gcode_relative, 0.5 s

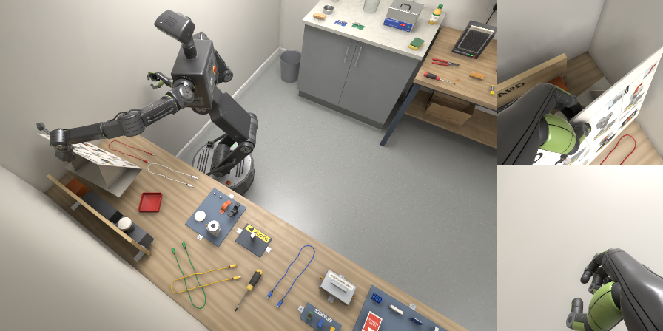R 400 -120 174, 92 31 -25, 38 -51 77, 13, tips 17 27 106, 18 67 107, 6 43 74, -10 40 66, -21 39 60. L 536 513 317, 11 -69 -72, -60 -62 50, 0, tips 20 -44 121, 24 -57 124, 6 -53 122, -10 -44 57, -22 -42 51. Base. Camera -448 1186 1364, 10 -52 -85, -99 -11 -5

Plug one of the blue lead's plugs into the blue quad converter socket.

T1 G91 G1 X0.1 Y0.5 Z18.0 A-1.9 B-3.3 C-0.3 S13.2
T2 G91 G1 X-87.2 Y-10.7 Z73.2 A-0.4 B0.0 C6.2 S0.0
